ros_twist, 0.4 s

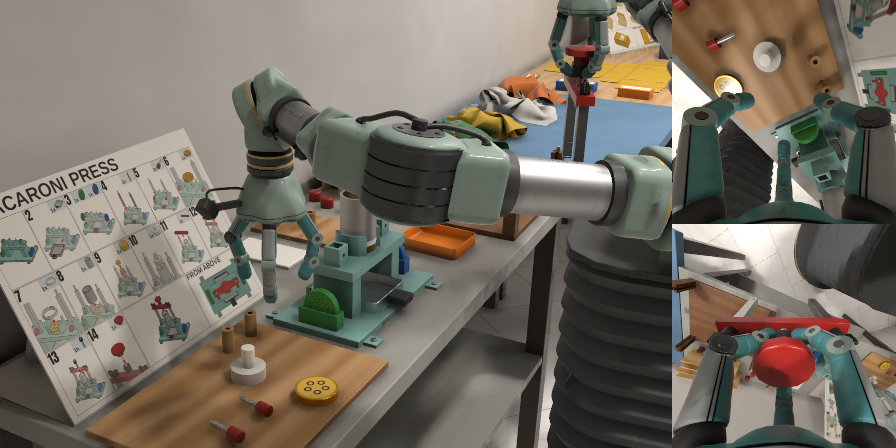R 275 -296 337, 0 0 -100, 24 97 0, 20, tips 0 -19 146, 15 9 145, -15 9 145. L 582 268 134, 0 0 -100, 99 -13 0, 76, tips 0 46 147, 40 -23 147, -40 -23 146. Base. Camera 102 1189 620, 36 -86 -37, -92 -39 0

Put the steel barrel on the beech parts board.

right_twist: {linear: {x: 0.000, y: -0.001, z: 0.000}, angular: {x: 0.00, y: 0.00, z: 0.00}}
right_gripper: {position: 0.035}
right_thumb: {thumb_x: 0.000, thumb_y: 0.000, thumb_z: 0.000}
right_index: {index_x: 0.000, index_y: 0.000, index_z: 0.000}
right_middle: {middle_x: 0.000, middle_y: 0.000, middle_z: 0.000}
left_twist: {linear: {x: -0.026, y: -0.165, z: 0.114}, angular: {x: 0.00, y: 0.00, z: 0.00}}
left_gripper: {position: 0.076}
left_thumb: {thumb_x: 0.000, thumb_y: 0.000, thumb_z: 0.000}
left_index: {index_x: 0.000, index_y: 0.000, index_z: 0.000}
left_middle: {middle_x: 0.000, middle_y: 0.000, middle_z: 0.000}
cmd_vel: {linear: {x: 0.000, y: 0.000}, angular: {z: 0.000}}
